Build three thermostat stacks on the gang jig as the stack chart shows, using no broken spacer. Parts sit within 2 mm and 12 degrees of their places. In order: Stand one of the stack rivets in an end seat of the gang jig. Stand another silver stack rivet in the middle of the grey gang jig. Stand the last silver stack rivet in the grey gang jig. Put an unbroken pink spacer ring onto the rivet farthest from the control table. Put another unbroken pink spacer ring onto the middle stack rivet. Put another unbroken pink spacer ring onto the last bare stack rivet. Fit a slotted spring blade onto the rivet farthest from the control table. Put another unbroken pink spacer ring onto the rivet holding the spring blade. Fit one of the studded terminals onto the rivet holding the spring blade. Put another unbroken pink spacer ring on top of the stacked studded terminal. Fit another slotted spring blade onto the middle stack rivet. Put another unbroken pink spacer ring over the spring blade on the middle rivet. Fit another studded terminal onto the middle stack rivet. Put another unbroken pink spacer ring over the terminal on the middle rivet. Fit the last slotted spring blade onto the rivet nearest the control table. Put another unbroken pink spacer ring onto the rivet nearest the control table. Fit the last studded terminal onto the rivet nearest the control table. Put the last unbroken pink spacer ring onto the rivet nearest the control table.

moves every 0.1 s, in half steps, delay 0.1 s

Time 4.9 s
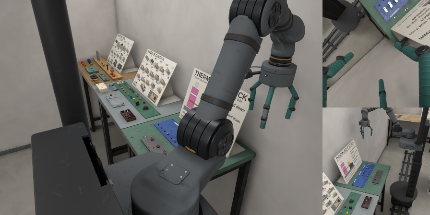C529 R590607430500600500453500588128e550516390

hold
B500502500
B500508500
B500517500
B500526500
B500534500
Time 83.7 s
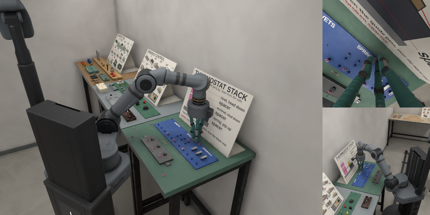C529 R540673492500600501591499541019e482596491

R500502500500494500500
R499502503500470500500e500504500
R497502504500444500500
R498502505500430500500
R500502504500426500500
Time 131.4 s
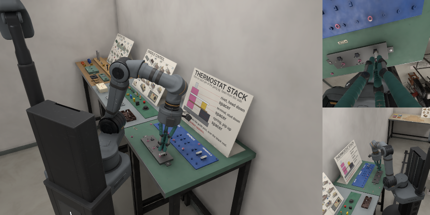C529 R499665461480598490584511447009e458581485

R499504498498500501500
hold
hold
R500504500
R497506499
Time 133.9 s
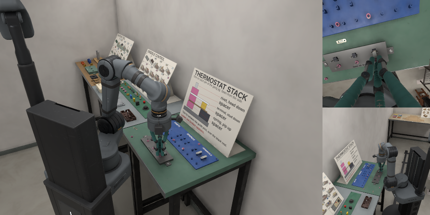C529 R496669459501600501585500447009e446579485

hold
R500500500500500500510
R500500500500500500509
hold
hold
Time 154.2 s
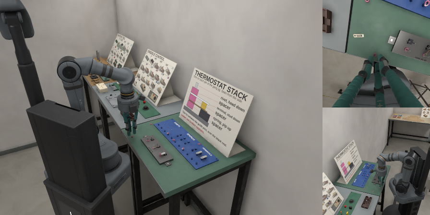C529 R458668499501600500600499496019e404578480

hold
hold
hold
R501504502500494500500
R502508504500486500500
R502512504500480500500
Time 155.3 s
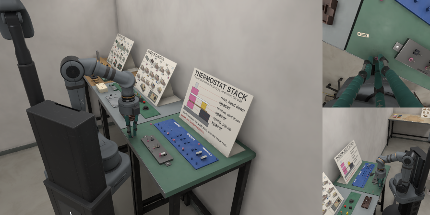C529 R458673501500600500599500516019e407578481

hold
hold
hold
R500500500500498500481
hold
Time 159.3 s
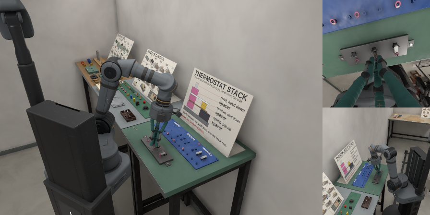C529 R488667474479597489584512446010e447581488

R496500497512500479500
R496500497511500477500
R499502498509500482500
R500502500506500486500
R500502500505500491500e481494507
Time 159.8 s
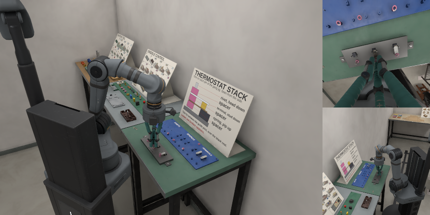C529 R488668473497600499585502447010e435579486

hold
hold
R500500500500500500500
hold
hold
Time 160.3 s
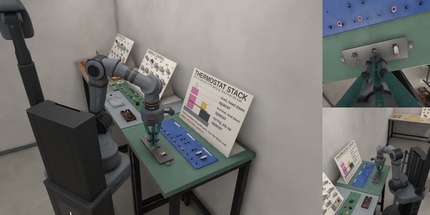C529 R488668473500600501585500447010e433579486

R500506500
R500512500
R501512502
R501508502e505498506
R500504500e504498507
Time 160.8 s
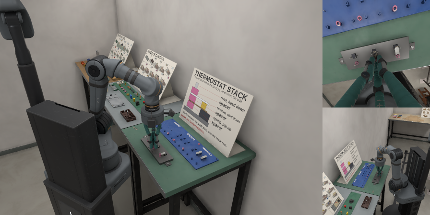C529 R488670473500600501585500447010e433579486

hold
hold
hold
R500500500500500500512
hold
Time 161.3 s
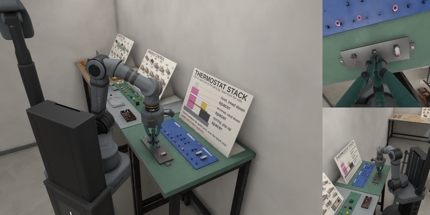C529 R488670473500600501585500447010e434579487

hold
hold
R500498500
R500482500
R508466498
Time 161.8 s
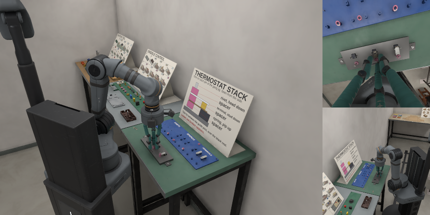C529 R488670473500600501585500447022e433579487

R539468490
R574482482
R591494478
R593498477
R592498475
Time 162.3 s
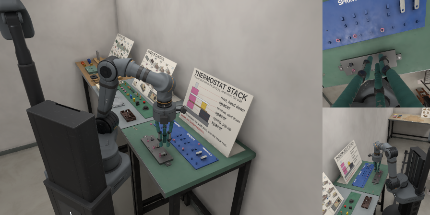C529 R503664470500600501585501447022e445580486

R593500477
R593500477
R591502476
R579504479
R565508484
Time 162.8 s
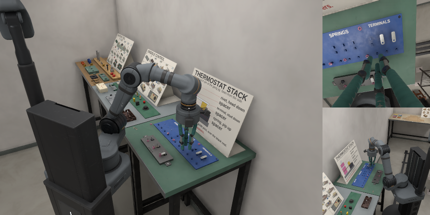C529 R525664464499600501585501447022e470585481

R546512489
R530514492
R514510497
hold
hold
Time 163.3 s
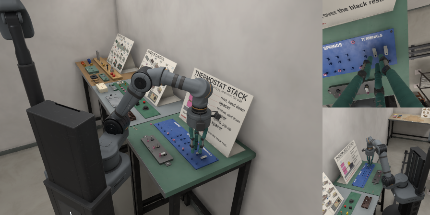C529 R537667462500600501585500447022e480589478

hold
R500510500
R500522500
R498522501
R498516501
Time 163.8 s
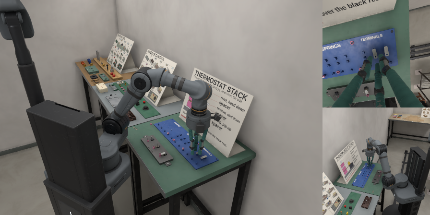C529 R536669462500600501585500447022e480590478

R500508500
hold
hold
hold
R500500500500502500478
hold
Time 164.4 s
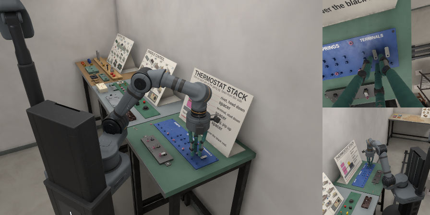C529 R536671462500600501585500447022e480590478

hold
hold
hold
hold
hold
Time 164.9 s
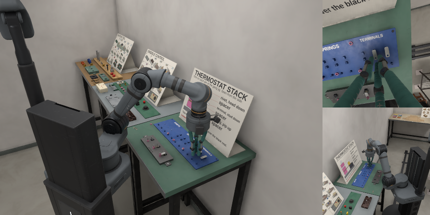C529 R536671462500600501584500446014e480590478

hold
hold
hold
R496482500
R486464503499500503500
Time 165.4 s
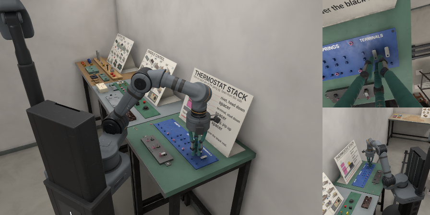C529 R536671462500600501584500446014e480590478

R456460510496500506500
R429470519495500512500
R411484523494500514500
R406494521492500515500
R404498522493500517500
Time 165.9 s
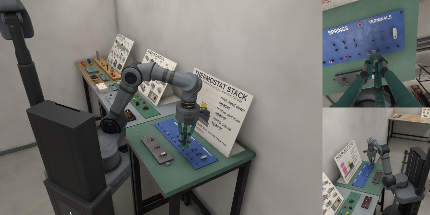C529 R521663465494600497584504446014e470585482

R405500524493500517500
R405502524493500517500
R406502521492500515500
R418504520494500514500
R435508516495500512500
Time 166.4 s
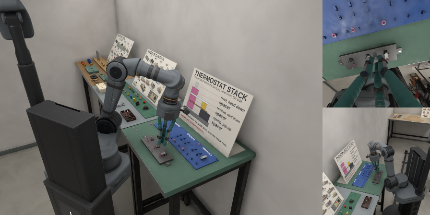C529 R496663471482598490584510446014e454581487

R456516510497500508500
R476518505498500505500
R490512503
hold
hold
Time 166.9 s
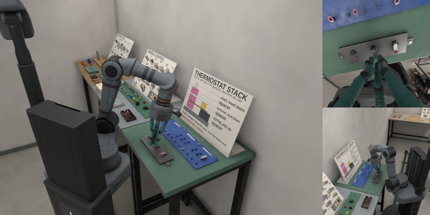C529 R488666473476596487583513446014e448580489

hold
R500504500
R500506500
R498504501
R497502499
R495502498
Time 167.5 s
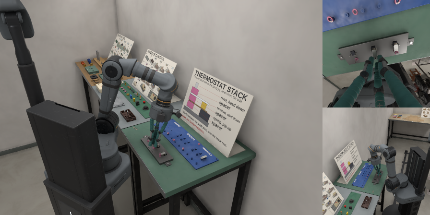C529 R488667473476596487583513446014e449580489

R496502497
R497502499501500497500
R499502498504500494500
R499500498505500491500
R500502500506500490500
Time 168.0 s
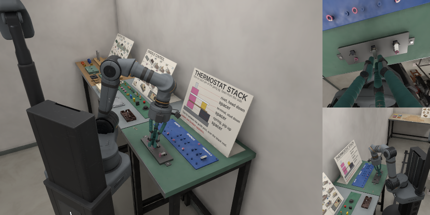C529 R487668473479597489583512446014e446580488

R500504500507500488500
R500504500508500485500e465498492
hold
hold
hold
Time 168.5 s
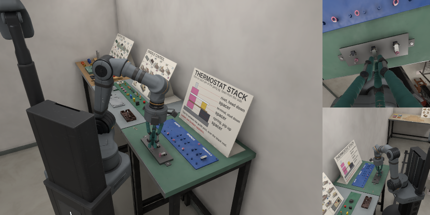C529 R487668473489599495584507446014e439579487

R501500502500500500500
hold
R500500500501500497500
R500502500505500491500
R497504499507498488500
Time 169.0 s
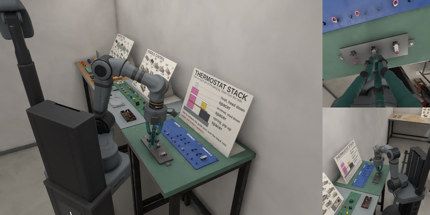C529 R487668473490599495584506446014e439579487

R497504499508498485500
R500504500507500488500
R500504500
R500504500
hold
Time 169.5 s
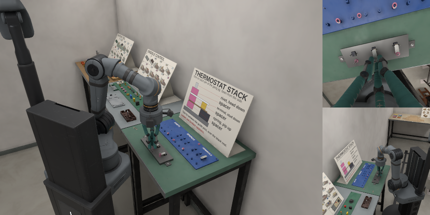C529 R487669473501600501585500447014e432578487

hold
R500502500500500500510
R500502500500500500505
hold
hold
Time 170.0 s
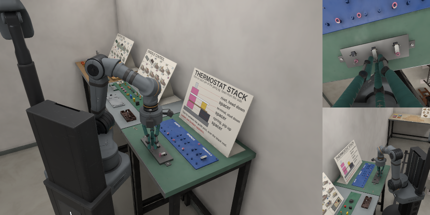C529 R487670473500600501585500447021e432578487

R503490501
R507474501
R530468503
R567478510
R596492514
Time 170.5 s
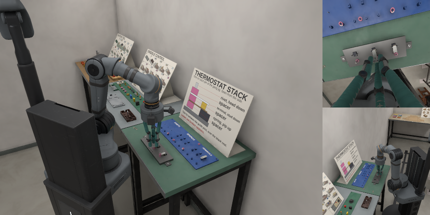C529 R489665473501600501585500447019e434578488

R605498515
R605500515
R605500515
R605502515
R605502514
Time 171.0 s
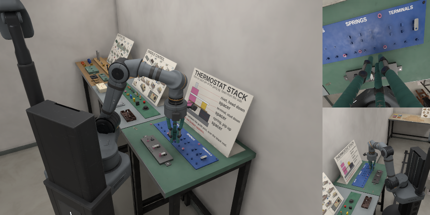C529 R516664477499600501585501447019e459583486

R598504514
R584508513
R566512508
R545516505
R527516505
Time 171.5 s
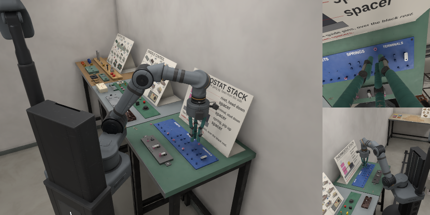C529 R539665481499600501585501447019e481590486

hold
R503502501
hold
hold
R502508504
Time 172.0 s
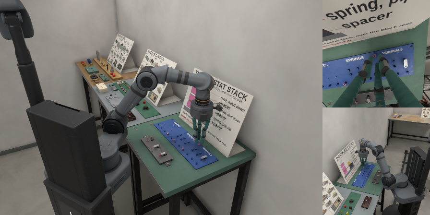C529 R542667481500600501585501447019e484591486

R502516508
R502522508
R503522505
R502518504
R501512502e501512502
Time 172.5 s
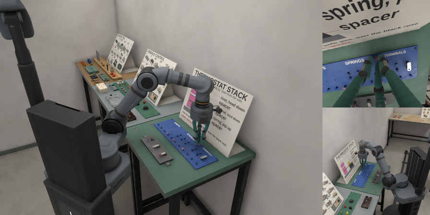C529 R543671482500600501585500447019e484592486

R500506500
hold
hold
hold
R500500500500500500481
hold
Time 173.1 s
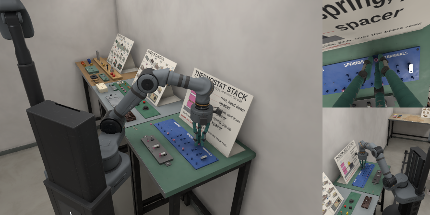C529 R543673483500600501585500447019e484594486

hold
hold
hold
hold
hold
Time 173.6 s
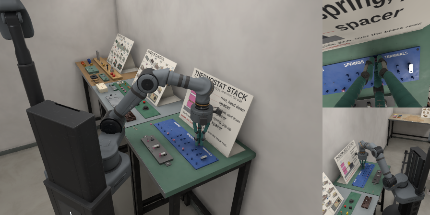C529 R543673483500600501585500447010e485594486

hold
R498498501
R496480500498500501500
R486462498
R454454493498500505500
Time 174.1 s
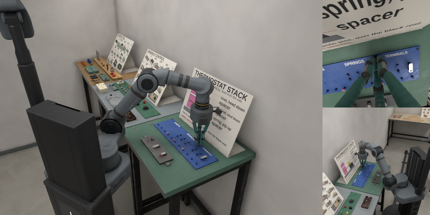C529 R543672483500600501585500447010e484593487

R422460487495500509500
R404474485493500512500
R397488485492500515500
R395498485493500517500
R395500485494500514500
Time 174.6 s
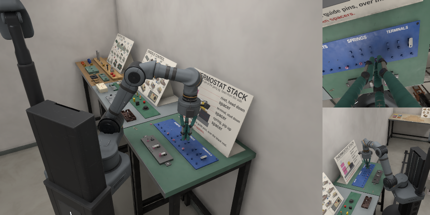C529 R523663480494600496585504447010e470586487

R394500483494500514500
R398502483492500515500
R412504487494500514500
R426508489495500512500
R447512492495500509500
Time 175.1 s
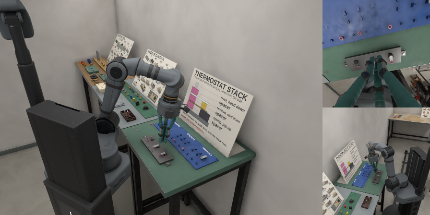C529 R497663475483598491584510447010e452581488

R469516495
R486512498
R495504498501500502500
hold
hold
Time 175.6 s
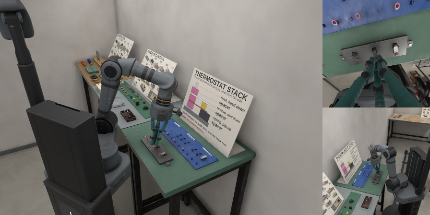C529 R489666474479597489584512447010e448580488

R501502502
hold
R501504502
R500504500
R497504499
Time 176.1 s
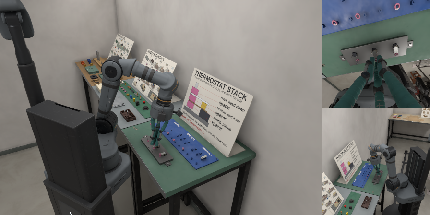C529 R489667474479597489584512447010e448580488

R496502497
R496502497
R496502497
R497502499505500491500
R497502499508500480500
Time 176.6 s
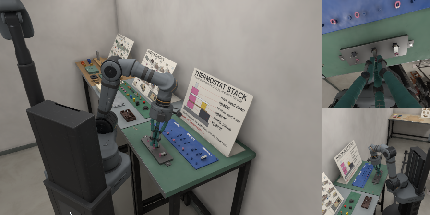C529 R489667474479597489584512447010e448580488

R496500497513500476500
R497500499513500476500
R500502500509500482500
R500504500505500487500
hold
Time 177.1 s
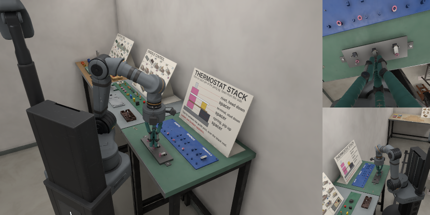C529 R488668473498600499585502447010e435578488

hold
hold
R500502500
R500504500
R500506500
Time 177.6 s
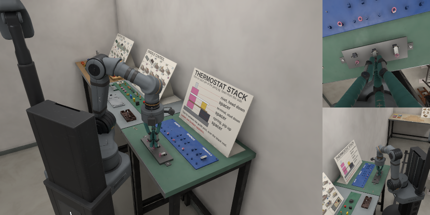C529 R488668473501600500585500447010e433578488

hold
R500502500502500499500
R500500500
hold
hold
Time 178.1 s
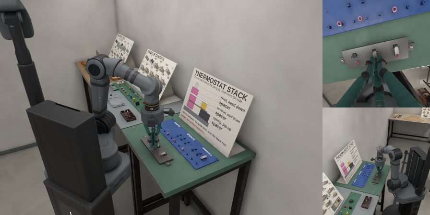C529 R488669473501600501585500447010e433578488

R500500500498500501510
R500500500500500500509
hold
R500500500500500500500
R497492504
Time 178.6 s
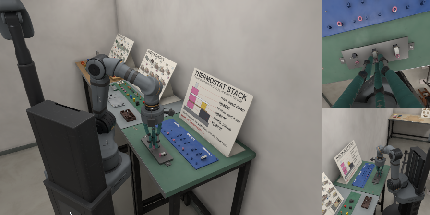C529 R488669473501600501585500447019e433578488

R494476510500502500500
R479472530502504499500
R457482559502508499500
R443494579500512500500
R437498586498512501500
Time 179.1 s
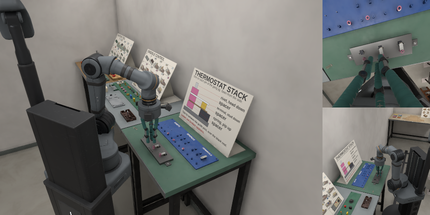C529 R485665478501600501584500445019e426578489

R439500585501512502500e444500476
R439500585503512501500e456500470
R438500583503512501500e469500473
R442500586501512502500
R447504579501512502500
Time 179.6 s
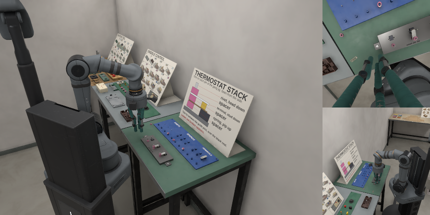C529 R467664502501600500576499436019e412578484

R455508567503510501500
R465512551503508501500
R476516534503506501500
R487514520
hold
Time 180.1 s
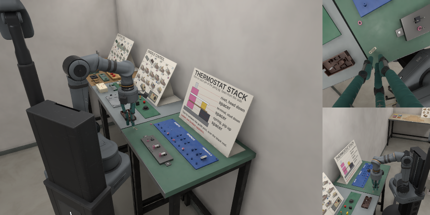C529 R455667518501600500571499429019e410578483

R501502502
hold
R500500500
R504504500
R512510501
